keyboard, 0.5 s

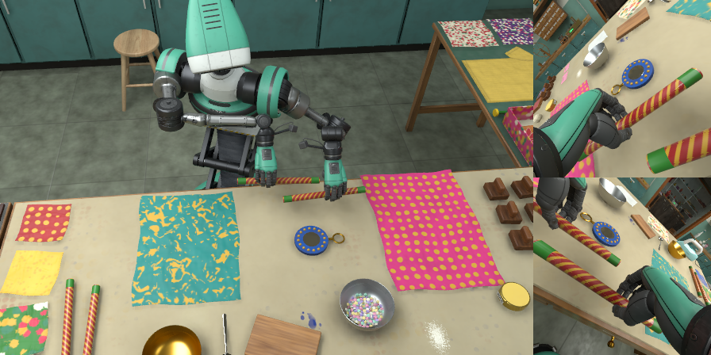R 32 1340 1175, 0 100 0, 10 0 -99, 19, tips 16 28 124, 21 62 126, 5 62 125, -13 61 121, -27 59 109. L 235 1343 1114, 0 100 1, -10 -1 100, 19, tips 15 -28 124, 21 -62 125, 4 -62 125, -13 -60 122, -28 -59 109. Base. Camera 2270, 1 75 66, 100 -1 0

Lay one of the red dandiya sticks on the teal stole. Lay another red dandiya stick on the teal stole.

R> a25 r30 s15 x15 L> a12 r29 s30 x15
